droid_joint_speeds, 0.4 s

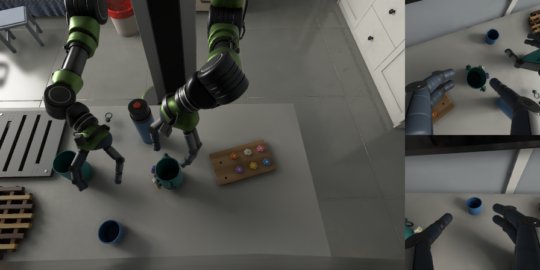R joints 3 -5 96 65 -57 32, 616 -138 889, 89 13 -45, 15 -99 1, 73, tips 0 -46 146, 12 44 146, -12 44 147. L joints -6 10 108 49 -101 76, 570 59 971, 45 -23 -87, -45 -89 0, 63, tips 0 40 145, 12 -39 147, -12 -40 147. Torso joints 658. Base. Camera 789 123 1501, -45 2 -89, 2 100 2

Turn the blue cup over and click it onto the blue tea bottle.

[-0.34, 0.48, -0.74, -0.37, 0.86, 0.62, 0.42, 0.000, 0.000, 0.000, 0.000, 0.000, 0.000, 0.000, 0.000, 0.000, 0.00, 0.00, 0.01, 0.00, 0.00, 0.00, 0.50, 0.000, 0.000, 0.000, 0.000, 0.000, 0.000, 0.000, 0.000, 0.000, 0.000, 0.000, 0.000, 0.000]
